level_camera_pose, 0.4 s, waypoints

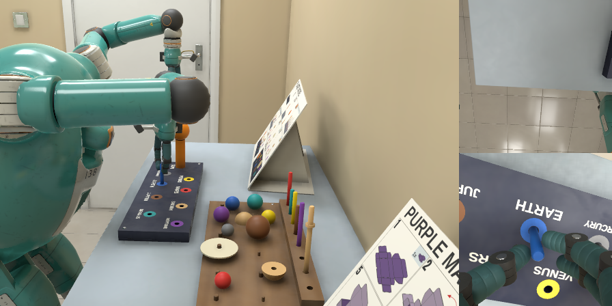R -173 437 1159, -7 100 6, -31 -8 95, 15, tips 0 -13 145, 12 13 147, -12 25 147. L -186 292 1503, 0 100 0, -1 0 -100, 126, tips 0 75 145, 12 -74 147, -12 -74 147. Base. Camera 508, 1 32 95, 100 -3 0
R457609540493600506469492595015t500500500i500500500m500500500 L454573626500600500499500400126t500500500i500500500m500500500 B500500500

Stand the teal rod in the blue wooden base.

R463599537493600505465493594029t500490501i500508500m500498500
